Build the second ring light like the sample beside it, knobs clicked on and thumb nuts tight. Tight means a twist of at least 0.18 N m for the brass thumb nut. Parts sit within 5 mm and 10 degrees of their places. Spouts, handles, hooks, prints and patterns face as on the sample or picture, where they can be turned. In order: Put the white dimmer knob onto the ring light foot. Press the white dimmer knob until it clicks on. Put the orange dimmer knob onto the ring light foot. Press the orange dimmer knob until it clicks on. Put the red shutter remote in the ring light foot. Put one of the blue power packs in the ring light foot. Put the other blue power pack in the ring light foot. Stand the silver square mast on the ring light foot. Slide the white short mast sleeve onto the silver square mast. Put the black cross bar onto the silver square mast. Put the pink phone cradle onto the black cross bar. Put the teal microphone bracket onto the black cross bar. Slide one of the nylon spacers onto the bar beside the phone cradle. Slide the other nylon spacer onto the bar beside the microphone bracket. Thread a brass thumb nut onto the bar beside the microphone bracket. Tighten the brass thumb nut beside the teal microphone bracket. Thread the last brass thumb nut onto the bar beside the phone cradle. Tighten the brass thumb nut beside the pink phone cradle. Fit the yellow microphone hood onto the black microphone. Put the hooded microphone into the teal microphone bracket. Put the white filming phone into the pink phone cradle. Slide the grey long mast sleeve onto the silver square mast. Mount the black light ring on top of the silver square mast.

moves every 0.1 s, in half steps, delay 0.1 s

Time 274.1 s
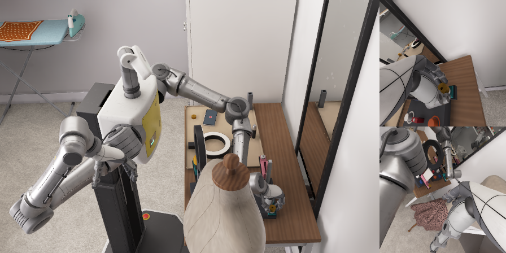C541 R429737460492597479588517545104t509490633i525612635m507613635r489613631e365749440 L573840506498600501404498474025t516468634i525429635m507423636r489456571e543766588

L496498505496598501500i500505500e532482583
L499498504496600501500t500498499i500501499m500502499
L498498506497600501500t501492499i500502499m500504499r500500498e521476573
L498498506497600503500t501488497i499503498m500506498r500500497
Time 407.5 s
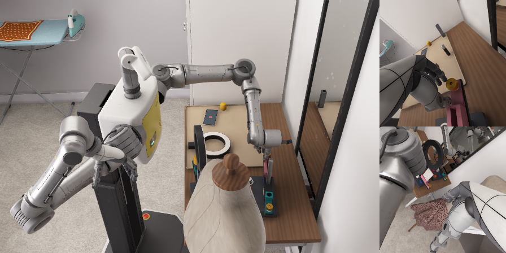C541 R429737460492597479588517545104t509490633i525612635m507613635r489613631e365750439 L576841587500600499520499402037t514476634i525423635m507423635r489457571e551753635

L497500501500494500500
L499498502500492500500t500501500
L501498503500494500500
L505498504500496500500t500502500
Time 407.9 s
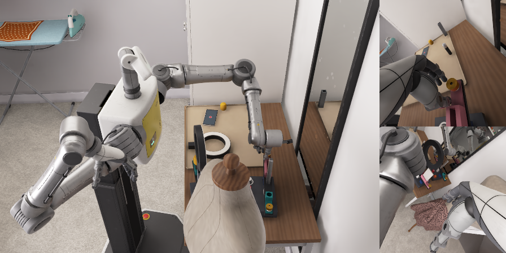C541 R429737460492597479588517545104t509490633i525612635m507613635r489613631e365750439 L576841587500600499524499403037t514476634i525423635m507423635r489457571e551754634

L509498505t500501500
L513498507500498500500
L516498508502496501500
L519498507
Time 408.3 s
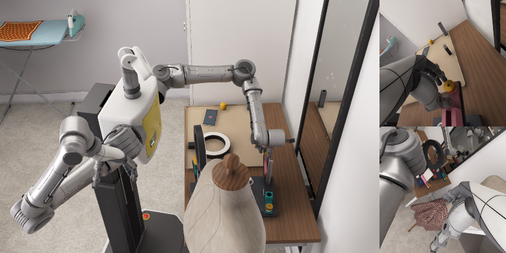C541 R429737460492597479588517545104t509490633i525612635m507613635r489613631e365750439 L578841588500600500526500403038t514477634i525423635m507423635r489457571e551754633

L518498504499498502500e499514496
L511500504e497538508
L507500505500488500500e496538505
L502500505501468498500e501506490
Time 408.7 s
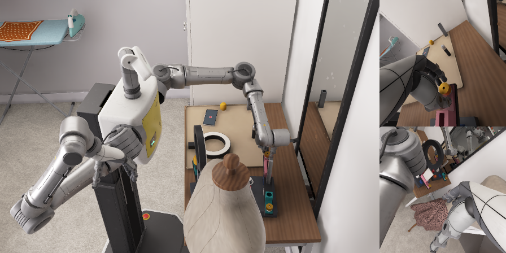C541 R429737460492597479588517545104t509490633i525612635m507613635r489613631e365750439 L581841589499600500530501405038t514477634i525423635m507423635r489457571e551759634

L501498504501444498500e503484480
L499498504500420500500
L499496502500406500500
L496502505500402500500e499516508
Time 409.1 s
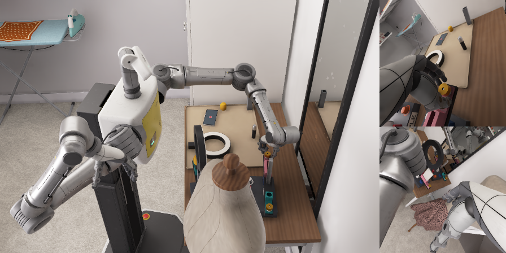C541 R429737460492597479588517545104t509490633i525612635m507613635r489613631e365750439 L582841589499600500574501433038t514477634i525422635m507423635r489457571e551759632

L498498506500402500500
L498496506500402500500e496504535
L496498505499410502500
L497498503499426502500
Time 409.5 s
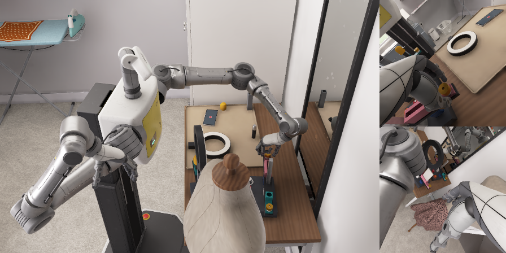C541 R429737460492597479588517545104t509490633i525612635m507613635r489613631e366750439 L581841589499600501600501497038t514477634i525422635m507422635r489457571e550760639

L497498503500450500500
L497498503498476499500
hold
hold
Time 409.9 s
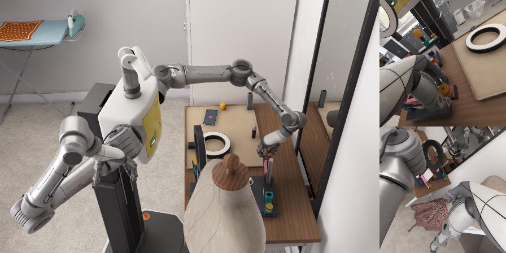C541 R429737460492597479588517545104t509490633i525612635m507613635r489613631e365750439 L581841589499600500598501519038t514477634i525422635m507422635r489457571e549760645

L497500501
L497500501498500499500t500498500i500501500m500501500
Lt501495500i500504500m500505500
Lt501495500
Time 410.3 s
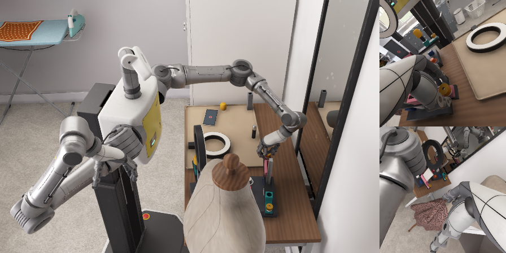C541 R429737460492597479588517545104t509490633i525612635m507613635r489613631e365750439 L581841589499600499598501519034t514474634i525424635m507424635r489457571e549760645

Lt501495500i500504500m500505500
Lt501496500i500504500m500505500
Lt501496500i500504500m500505500
Lt500501500i500504500m501500500
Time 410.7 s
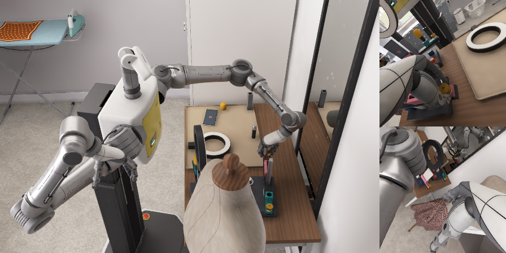C541 R429737460492597479588517545104t509490633i525612635m507613635r489613631e365750439 L581841589499600499598501519024t515470634i525429635m507430636r489457571e549760645

Li500505500m500499500
Lt501488497i499504499m500506498r500500499
Lt503476493i499508497m499512496r500500497
L499500504500502500500t502479494i499507497m499509496
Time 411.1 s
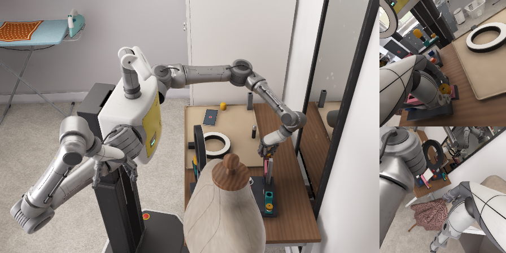C541 R429737460492597479588517545104t509490633i525612635m507613635r489613631e365750439 L581841589499600499598501519022t515469634i526431635m507431635r489457570e549760645

L499500504500512500500t502480494i499508497m499510496r500500497
L497498501498526499500t502479493i498509497r500500497
L499498502498540499500t502479493r500500497
L497498501500550500500t502477492i499511497m500512495r500500497
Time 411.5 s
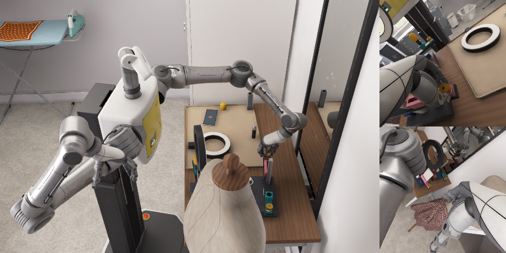C541 R429737460492597479588517545104t509490633i525612635m507613635r489613631e365750439 L581841589499600498600501502021t516468634i525430635m506431635r489456566e549761642

L497500501501554498500t502474491i499513496m500513495r500499497
L497498501501554498500t502471489i498515495m500515494r500499497
L497498501501548498500t502472489r500499497
L497500501500538500500t502471489r500499498e504498476
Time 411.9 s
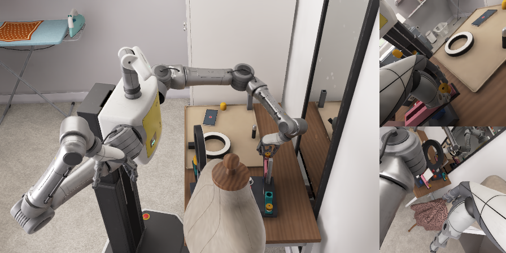C541 R429737460492597479588517545104t509490633i525612635m507613635r489613631e366750439 L581841589499600499594500467020t516467634i525430635m505432635r489455562e550762637

L497500501500524500500t502472489m501514494
L497498501500514500500t502472489r500498499
L497498503500508500500t502472489
Lt501472489
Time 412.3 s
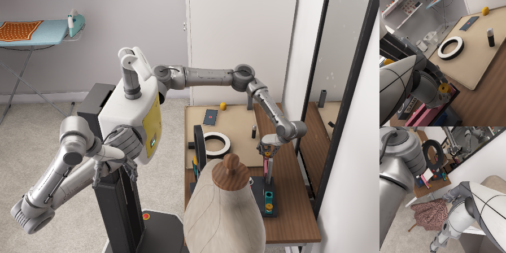C541 R429737460492597479588517545104t509490633i525612635m507613635r489613631e366750439 L581841589499600499590501456020t516467634i525430635m506431635r489453560e550761635

Lt501472489
Lt501472489
Lt501478493i499511497m500511496
Lt500492498i500504499m500504499
Lt500501500i500499500m500499500
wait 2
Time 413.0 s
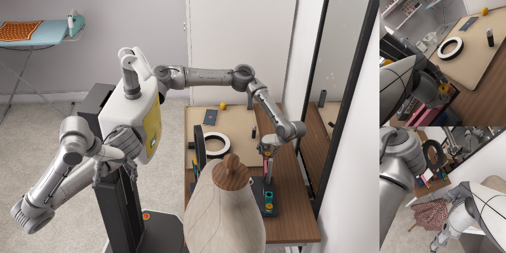C541 R429737460492597479588517545104t509490633i525612635m507613635r489613631e366750439 L581841589499600499590501456023t515469634i525429635m505431635r489453560e550761635

Lt500500499i500499500m500499500
Lt500502500i500497500m500497500
Lt499505500i500495500m501494500r500501503
Lt499505500m501493500r500503506
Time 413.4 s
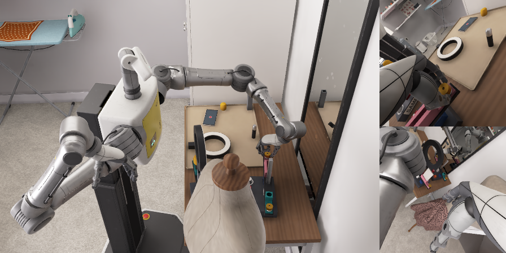C541 R429737460492597479588517545104t509490633i525612635m507613635r489613631e366750439 L581841589499600499589501455030t515472634i525425635m506427635r489453561e550761635

Lt500503500i501499500m501497500r500503507
Lr500502506
Lr500500505
Lr500500503
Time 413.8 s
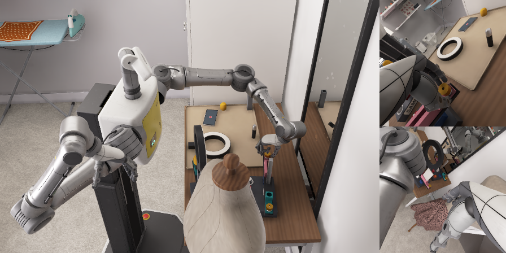C541 R429737460492597479588517545104t509490633i525612635m507613635r489613631e366750439 L581841589499600499589501455035t514475634i526424635m507424635r489457570e550761635

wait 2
L497498503
L493498502
L491500501
L490500503
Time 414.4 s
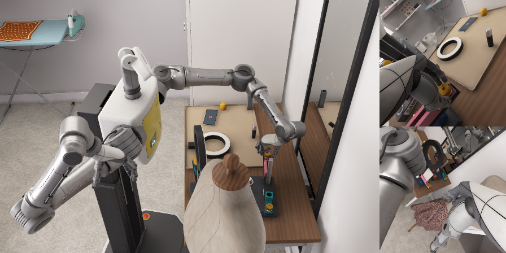C541 R429737460492597479588517545104t509490633i525612635m507613635r489613631e366750439 L581841589499600499589501455035t514475634i526424635m507424635r489457571e550761635

L490498505
L488498504
L489498502
L489498502
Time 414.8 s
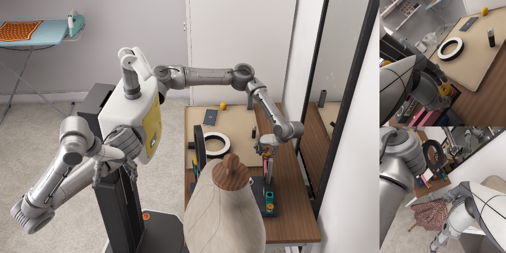C541 R429737460492597479588517545104t509490633i525612635m507613635r489613631e366750439 L579841589499600499589501455035t514475634i526424635m507424635r489457571e550761637

hold
L497500501
hold
hold
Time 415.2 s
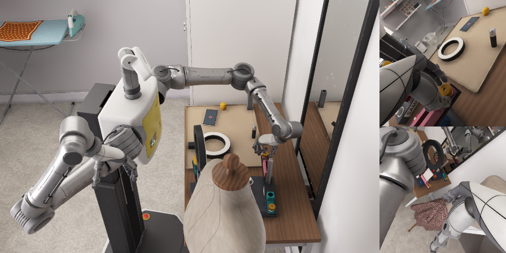C541 R429737460492597479588517545104t509490633i525612635m507613635r489613631e366750439 L578842589499600499589501455035t514475634i526424635m507424635r489457571e550761637

hold
L499490504
L499478504
L497462509
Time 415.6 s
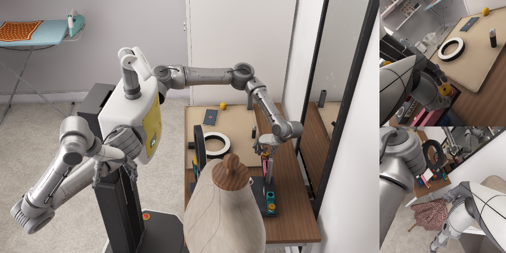C541 R429737460492597479588517545104t509490633i525612635m507613635r489613631e366750439 L578840589499600499589501455035t514475634i526424635m507424635r489457571e550760638

L493448519
L488440540e492456546
L481438561t500502500i500497500m500498500e489452562
L478440575500500500500t499506500i500494500m500494500e482448570
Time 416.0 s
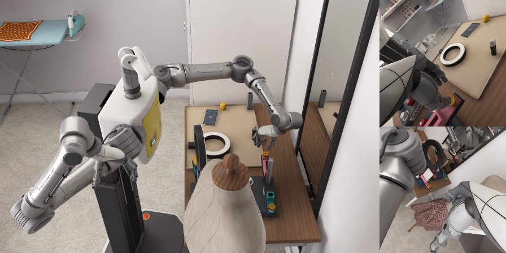C541 R429737460492597479587517545104t509490633i525612635m507613635r489613631e365750439 L576828596500600499589500455036t514476634i526424635m507423635r489457571e549751647

L475448576t499508500i500491500m500491500e481440561
L481452565e480446550
L483464553m500497500e481466542
L486474540
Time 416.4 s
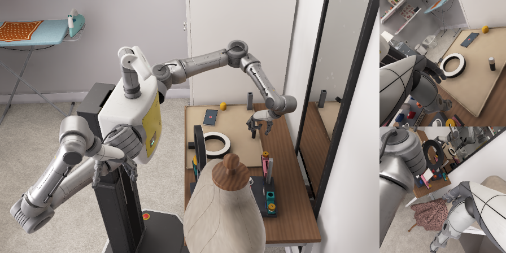C541 R429737460492597479588517545104t509490633i525612635m507613635r489613631e365750439 L572818610500600499589500455052t513483634i526415635m507415635r489457571e544741660

L491484526
L495492513
hold
hold
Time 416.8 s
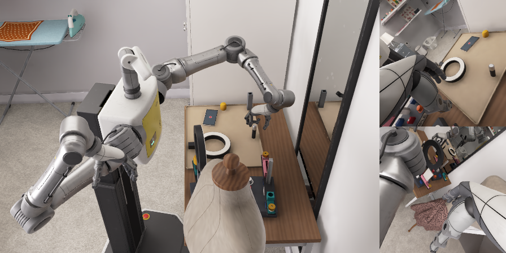C541 R429737460492597479588517545104t509490633i525612635m507613635r489613631e366750439 L571816613499600499589500455052t513483634i526415635m507415635r489457571e542739663

hold
hold
L498502506501498498500
L500506511503494497500
L502510518508488494500
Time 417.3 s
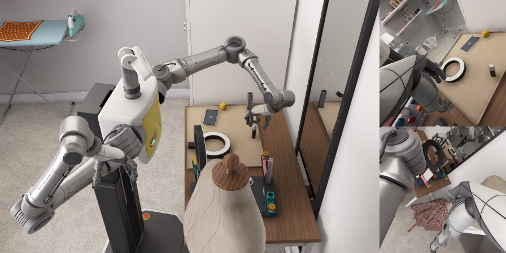C541 R429737460492597479588517545104t509490633i525612635m507613635r489613631e366750439 L571817614500600500590500456052t513483634i526415635m507415635r489457571e542740663

L502512524512482491500
L502516530512476489500e494514517
L502520537515470486500e489520526
L502524543519466483500e489520526
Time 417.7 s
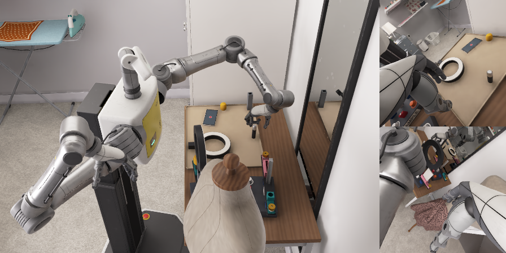C541 R429737460492597479588517545104t509490633i525612635m507613635r489613631e365750439 L572820619505599509595497470052t513483634i526415635m507415635r489457571e541742667

L500526549521462482500e486518529
L498528554524456481500e485522531
L496530560524450479500e481524536
L494532566527446478500e478520537
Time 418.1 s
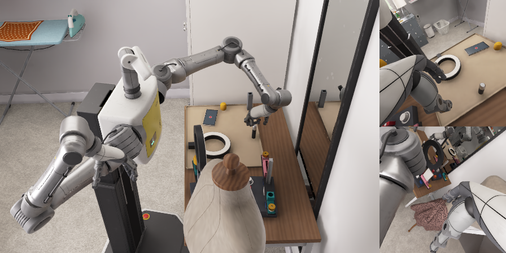C541 R429737460492597479588517545104t509490633i525612635m507613635r489613631e366750439 L572826630513595528599487498052t513483634i526415635m507415635r489457571e538746673

L490534571530442475500e475522540
L485534573533438473500e473524541
L482534576533434473500e470522542
L477534577533430472500e465518545
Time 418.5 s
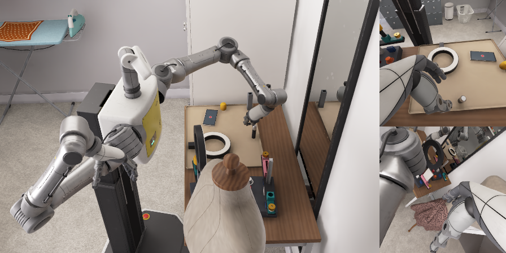C541 R429737461492597479588517545104t509490633i525612635m507613635r489613631e365750439 L570833646512583554588466534052t513483634i526415635m507415635r489457571e532751682

L472534579534428470500e463514544
L468534580535426468500e458514547
L466534579535424466500e456514546
L462534578534420463500e454512545
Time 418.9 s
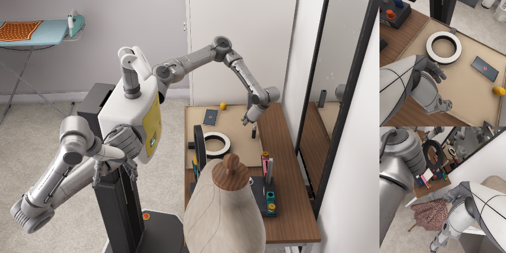C541 R429737461492597479588517545104t509490633i525612635m507613635r489613631e365750439 L564839664493566575550438560052t513483634i526415635m507415635r489457571e523754692

L459534575534418463500e450508546
L458532572533418461500e451506542
L458530570533418461500e447500543
Re503500499 L458528570532420458500e447496541
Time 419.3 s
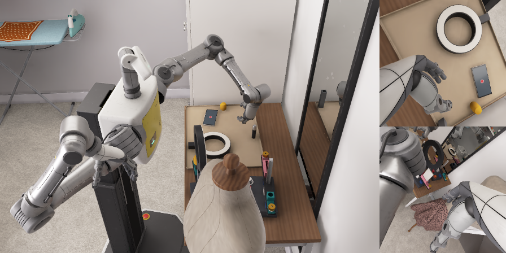C541 R429737461492597479588517545104t509490633i525612635m507613635r489613631e366750439 L555846679463552577494416554052t513483634i526415635m507415635r489457571e513755701

L459526568530422458500e444496538
L462522565526422456500
L465522564524422456500
L466516560524424456500
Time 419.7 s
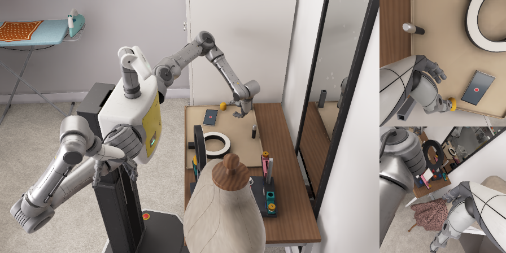C541 R429737461492597479588517545104t509490633i525612635m507613635r489613631e366750439 L546852693439553558446418518052t513483634i526415635m507415635r489457571e502753708

L469512559522428455500
L472508556520432454500
L475506553519434454500
L478502551514438454500
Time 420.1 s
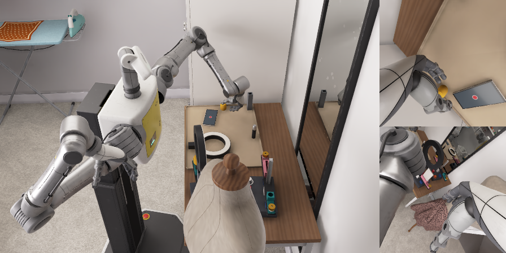C541 R429737461492597479588517545104t509490633i525612635m507613635r489613631e366750439 L540855704434567534425441472052t513483634i526415635m507415635r489457571e492748713

L481498548512442455500
L482492545511446457500
L483490541510450459500
L485488537508452460500
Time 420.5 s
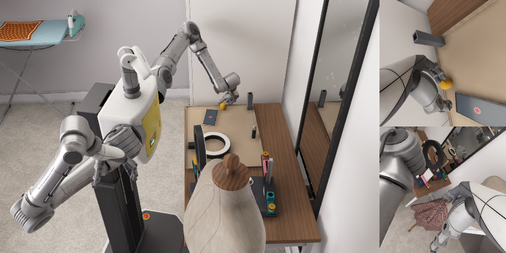C541 R429737461492597479588517545104t509490633i525612635m507613635r489613631e366750439 L536855713449584515430469436052t513483634i526415635m507415635r489457571e484742715

L486486533505456462500
L487484529504460465500
L489482526503464467500
L489482524501468468500
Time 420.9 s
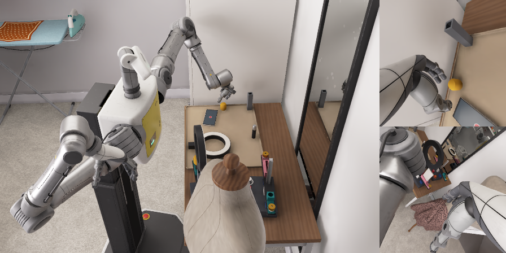C541 R429737461492597479588517545104t509490633i525612635m507613635r489613631e366750439 L535853720470595506447488416052t513483634i526415635m507415635r489457571e479735716

L489484519499472472500
L490486516500474477500
L493486514499478478500
L493486513500482483500
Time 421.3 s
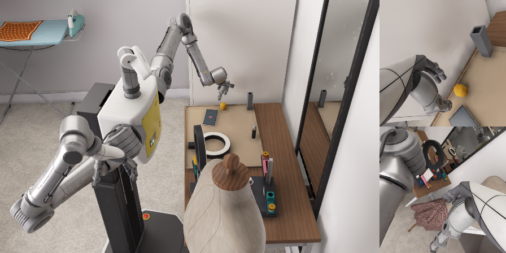C541 R429737461492597479588517545104t509490633i525612635m507613635r489613631e366750439 L534850723488599501464497407052t513483634i526415635m507415635r489457571e476731716

L493488508499486485500
L495490507500488487500
L496494505499490491500
L497496501499494496500
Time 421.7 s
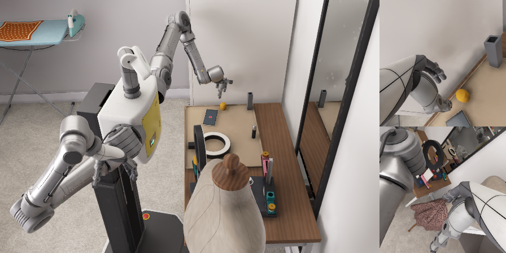C541 R429737461492597479588517545104t509490633i525612635m507613635r489613631e366750439 L534848725499600500473500404052t513483634i526415635m507415635r489457571e475728715

hold
L498498499
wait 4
L499498497
hold
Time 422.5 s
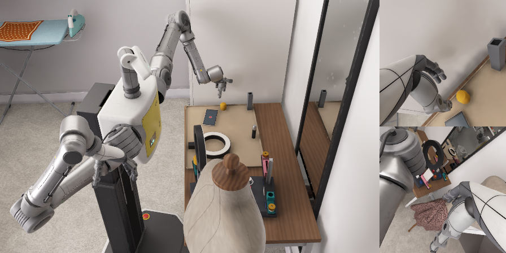C541 R429737461492597479588517545104t509490633i525612635m507613635r489613631e366750439 L533848726500600500475500403052t513483634i526415635m507415635r489457571e474728715

hold
hold
L498508499
L498520499
L501540498
